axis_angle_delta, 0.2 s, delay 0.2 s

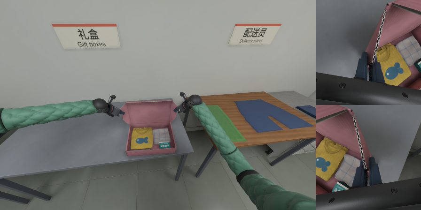R 772 -199 259, 50 40 -77, 62 -78 0, 6. L 774 221 258, 49 -42 -76, -64 -77 0, 6. Base. Camera 150 -5 819, 78 -6 -62, -8 -100 0

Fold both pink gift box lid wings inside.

right position: -0.3 0.4 -0.1; rotation: 0.08 0.01 -1.00 5.1; gripper: 0.8
left position: -0.2 -0.4 0.0; rotation: -0.03 0.03 1.00 5.0; gripper: 0.8
base: 0.0 0.0 0.0
